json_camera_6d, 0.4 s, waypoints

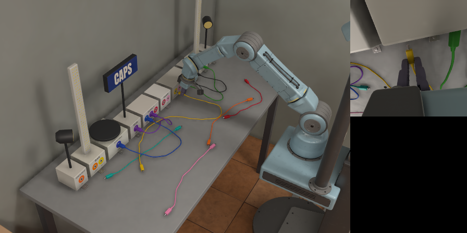R 38 -116 2074, -22 66 71, 53 -53 66, 11. Base. Camera 1286, 1 -77 -64
{"arm": {"position": [0.038, -0.116, 2.074], "rotation": [-0.818, -0.526, 0.233, 0.530, -0.533, 0.660], "gripper": 0.011}, "base": [0.000, 0.000, 0.000]}

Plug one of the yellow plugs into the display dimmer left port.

{"arm": {"position": [0.035, -0.119, 2.077], "rotation": [-0.814, -0.530, 0.238, 0.537, -0.530, 0.656], "gripper": 0.000}, "base": [0.000, 0.000, 0.000]}
